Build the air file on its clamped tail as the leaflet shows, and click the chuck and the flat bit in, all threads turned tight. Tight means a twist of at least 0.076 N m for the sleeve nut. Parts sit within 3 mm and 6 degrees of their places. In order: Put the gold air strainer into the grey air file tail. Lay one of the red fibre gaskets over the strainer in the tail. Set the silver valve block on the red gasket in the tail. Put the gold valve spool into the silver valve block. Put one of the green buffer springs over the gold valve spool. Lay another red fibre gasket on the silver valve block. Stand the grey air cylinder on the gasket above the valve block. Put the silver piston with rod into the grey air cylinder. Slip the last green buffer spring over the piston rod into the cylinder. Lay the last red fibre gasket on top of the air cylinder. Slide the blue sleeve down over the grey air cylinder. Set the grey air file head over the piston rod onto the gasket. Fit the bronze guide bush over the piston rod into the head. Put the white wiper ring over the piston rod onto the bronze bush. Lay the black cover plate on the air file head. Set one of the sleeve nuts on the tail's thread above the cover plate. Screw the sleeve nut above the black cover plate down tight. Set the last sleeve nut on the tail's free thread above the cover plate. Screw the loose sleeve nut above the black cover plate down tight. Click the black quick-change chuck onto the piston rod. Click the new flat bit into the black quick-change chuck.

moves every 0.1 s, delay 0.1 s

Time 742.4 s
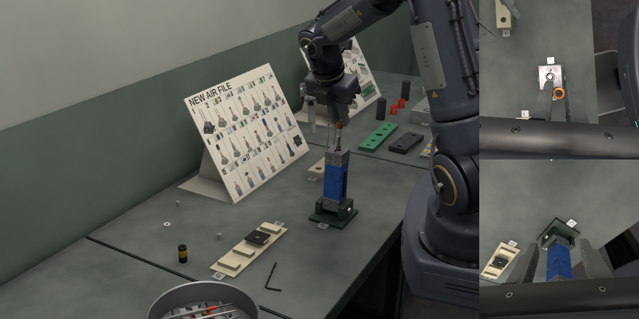C525 R550637598505594468599500517053e610535602 L553615561527591532577499436015e567522480

L501518511501492500500
L501514504501496500500
L500504500
hold
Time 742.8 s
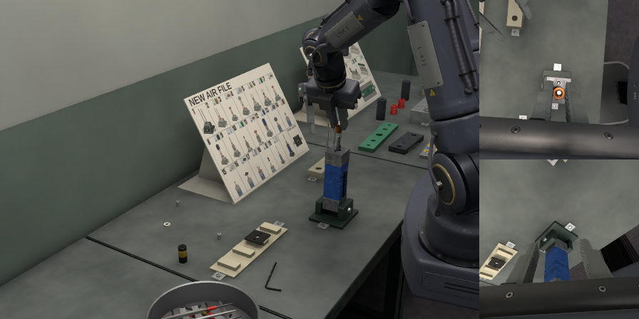C525 R550637599506595468598500520053e609536603 L554620566524591535583499445015e568524486

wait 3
L501499498
hold
hold
L501499499
hold
hold
L501503498
L501506498
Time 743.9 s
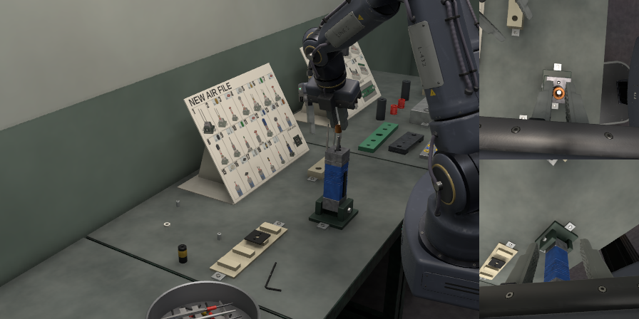C525 R550637599506595468598500519053e609536603 L554620566524591535583500444015e568524486

L501507498
L501506498
L501504499
hold
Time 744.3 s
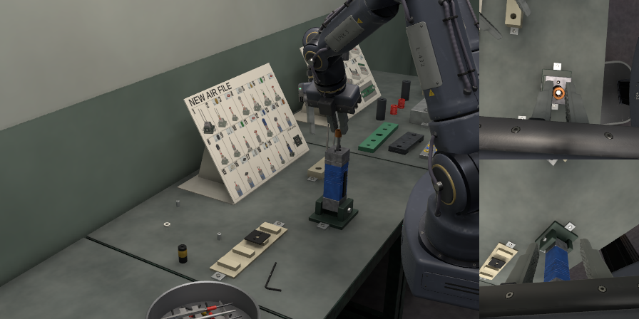C525 R550637599506595468598500519053e609536603 L554623565524591535583500444015e567524487

hold
hold
L500512499
L500523499
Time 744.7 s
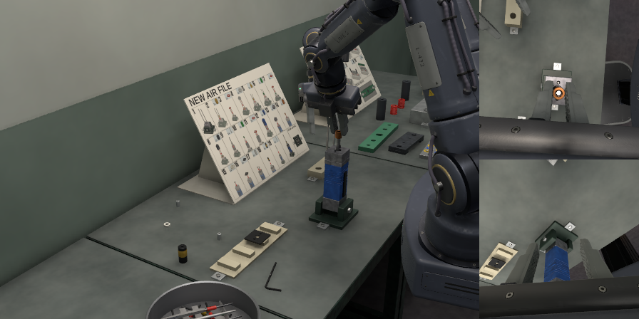C525 R550637599506595468598500519053e609536603 L554624566524591535583500444015e567525487

R500499499 L501523499
L501516499
L501508498
hold
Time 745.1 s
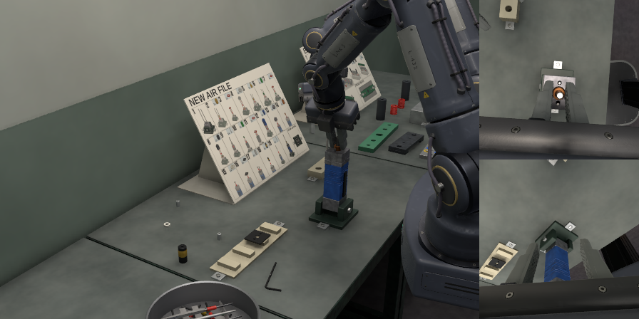C525 R550637599506595468598500519053e609536603 L554633566524591535583500444015e564527491

hold
L501501499500500500510
hold
hold
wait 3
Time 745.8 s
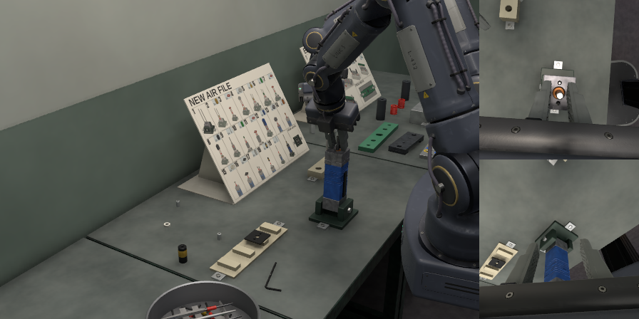C525 R550637599506595468598500519053e609536603 L554633566524590535583500444024e563527491

hold
hold
L492494488500499500500
L481490479500498500500
L466497480500492500500
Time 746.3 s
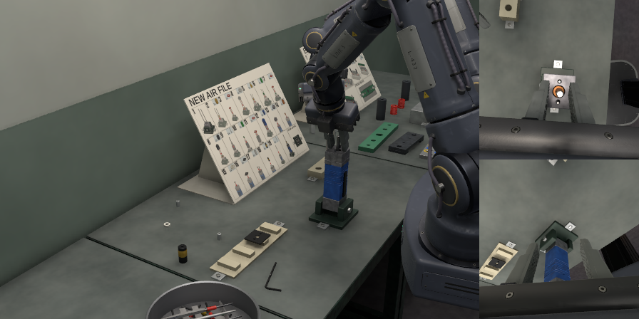C525 R550637599506595468598500519053e609536603 L552632564524591535583500445025e563527490

L455509487500487500505
L449515491500484500500
L448516492500484500500
L447516491500483501500
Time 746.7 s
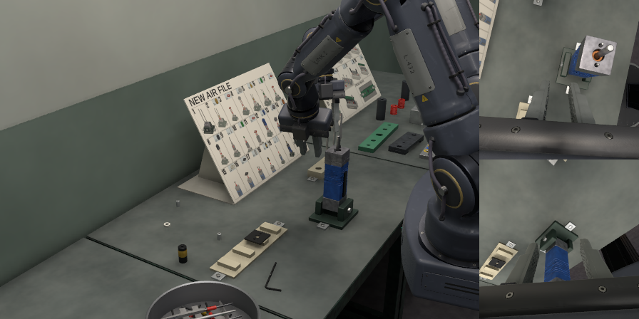C525 R550637599506595468598500519053e609536603 L534635559518590539591499460030e557529488

L448516491500483501500
L448517491500483500500
L449517492500484500500
L448517491500484501500
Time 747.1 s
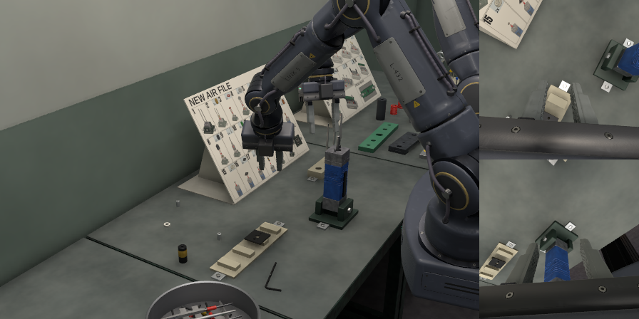C525 R550637599506595468598500519053e609536603 L510642556507591542599499484030e548536492

L447517491500483501500
L447516491500483501500
L447517491500483500500
L448517491500483500500
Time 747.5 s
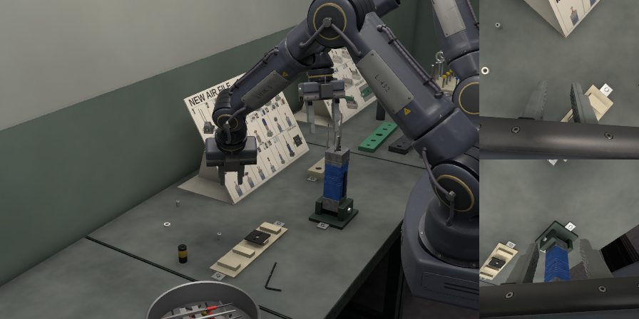C525 R550637599506595468598500519053e609536603 L487650553496591542600500509030e539545496

L448517491500484501500
L448516491501484501500
L450517492501484501500
L464520498500489501500
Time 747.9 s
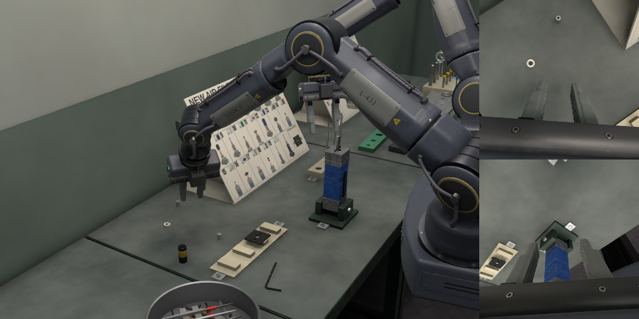C525 R550637599506595468598500519053e609536603 L463658551487591540594499533030e529559501

L479522503500494501500
L492514504
L498503501
hold
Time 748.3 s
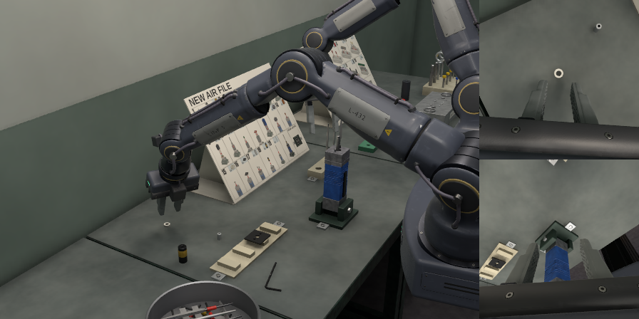C525 R550637599506595468598500519053e609536603 L452666551482591538590500544030e525571504

hold
L499506504
L496514509
L494522510
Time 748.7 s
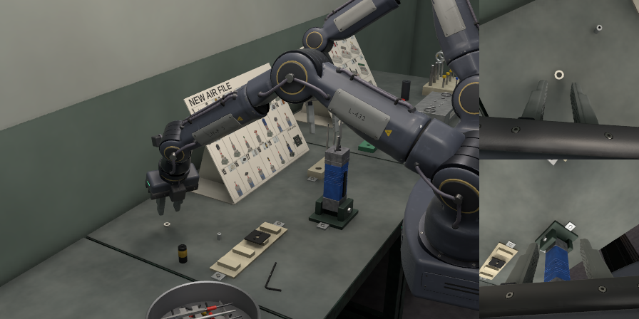C525 R550637599506595468598500519053e609536603 L452667552481591538590500544030e524572504

L495524510500499500500
L496520508
L498512505
L500506502
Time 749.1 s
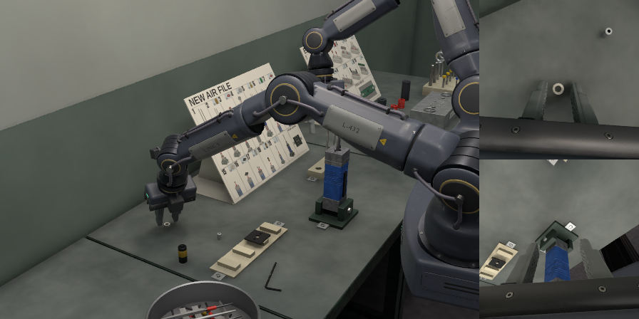C525 R550637599506595468598500519053e609536603 L449677557482591537590500544030e522584507

hold
L501499499500500500481
hold
L500499499
hold
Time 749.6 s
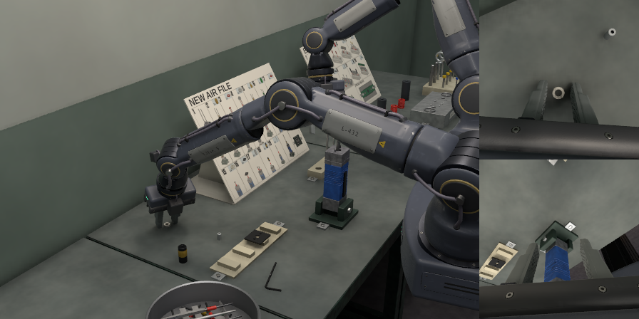C525 R550637599506595468598500519053e609536603 L449678558481591537590500544030e522585507

hold
hold
hold
hold
L501485499500501500496
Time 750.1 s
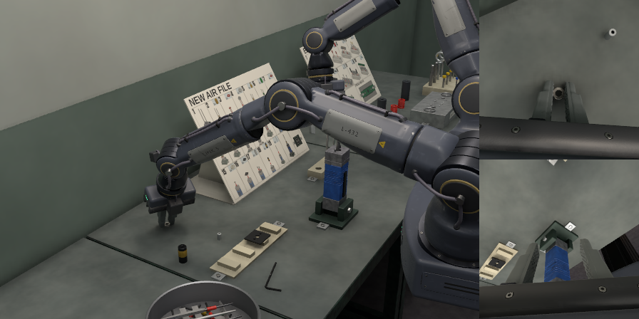C525 R550637599506595468598500519053e609536603 L449678558481591537590500544014e522586507

L504471500
L518466502500505500500
L532470503500509500500
L542471504500512500500
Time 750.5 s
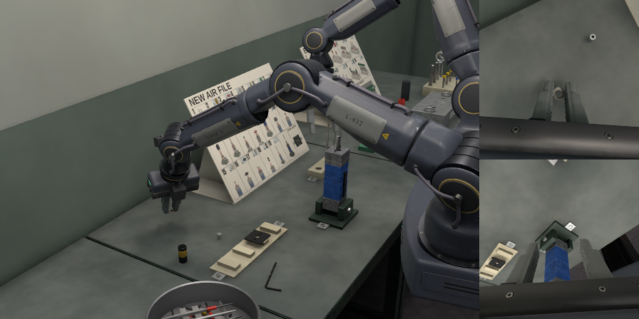C525 R550637599506595468598500519053e609536603 L454667558483591539592500539014e524577507

L546475504500513500500
L548476506500514499500
L547477505500514499500
L547476505500514499500
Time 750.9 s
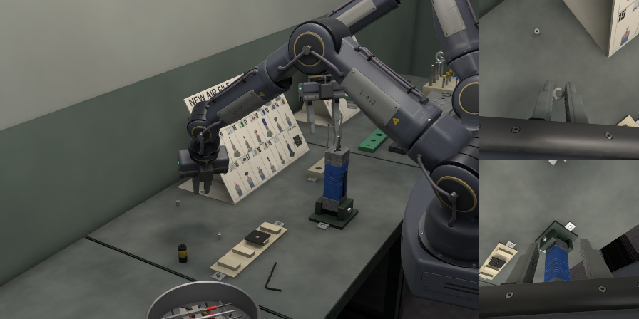C525 R550637599506595468598500519053e609536603 L474657560491591541598500520014e532558504

L547475505500513500500
L547476504500513500500
L548476504500514499500
L547476505500514499500
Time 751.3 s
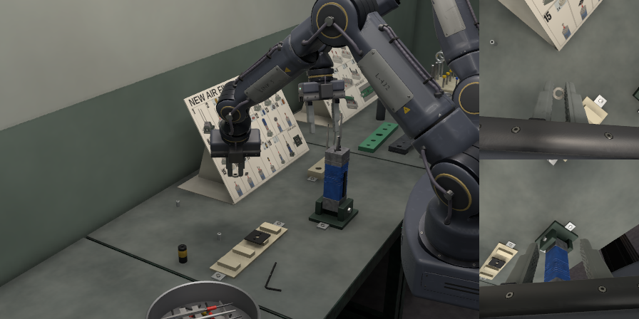C525 R550637599506595468598500519053e609536603 L495646561500591542600500500014e542544499

L547476505499513500500
L547476504499513500500
L548475504500514500500
L547476504500514499500
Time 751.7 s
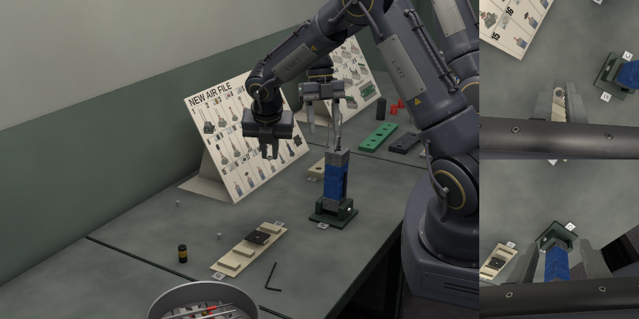C525 R550637599506595468598500519053e609536603 L515636563508591541598500480014e552535495

L548476504500514499500
L547476504500513500500
L547476504500513500500
L548475504500514500500
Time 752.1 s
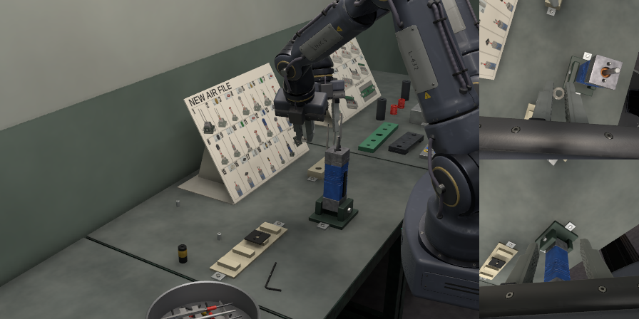C525 R550637599506595468598500519053e609536603 L536625565516591538592500460014e561527489

L545479503500513499500
L532494502500509499500
L519508501500506500500
L508509500
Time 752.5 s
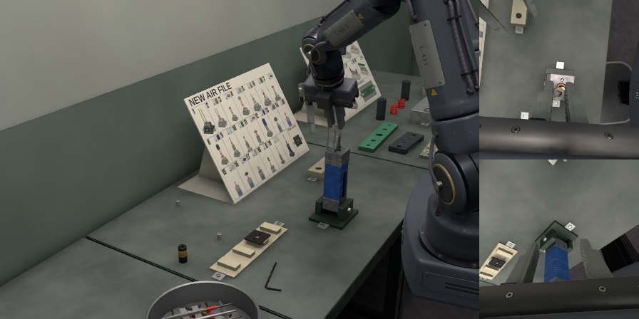C525 R550637599506595468598500519053e609536603 L553620566523591535584500445014e568524486

hold
hold
hold
L500504499
L500508498
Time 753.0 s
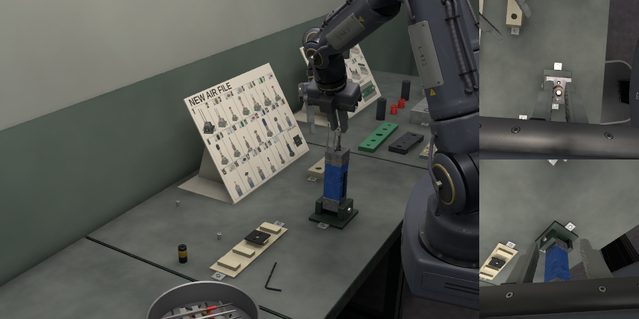C525 R550637599506595468598500519053e609536603 L554622566523591535583500444014e568524487

L501508498
L501506499
hold
hold
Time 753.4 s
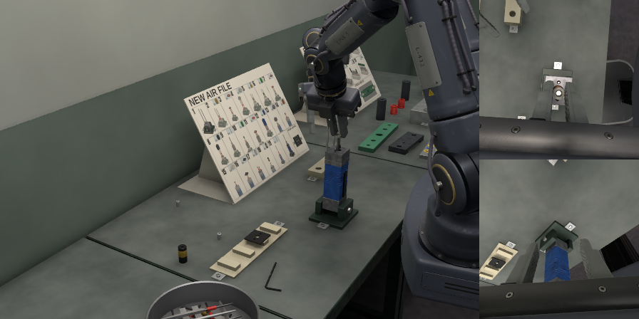C525 R550637599506595468598500519053e609536603 L554625566523591534583500444014e567525488

hold
L500510499
L500519499
L501519498
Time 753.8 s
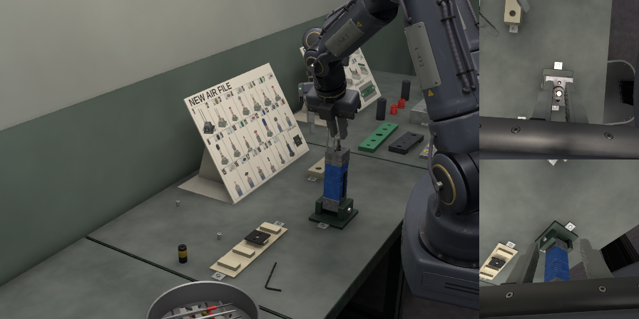C525 R550637599506595468598500519053e609536603 L554627566523591535583500444014e566526489

L501513498500500500510
L501506499500500500506
L500502499
hold
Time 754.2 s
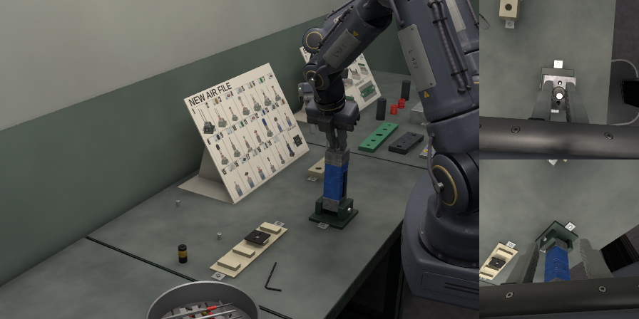C525 R550637599506595468598500519053e609536603 L554633566523591535583500444022e564527492

hold
hold
hold
L500502498497500502500
L500501498493500505500
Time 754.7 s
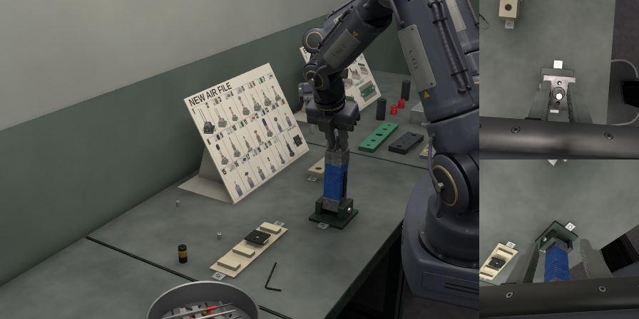C525 R550637599506595468598500519053e609536603 L554633566523591534583500444020e564527492

L499501497490500507500
L499501497489500507500
L499500497489500507500
L499499497489500507500
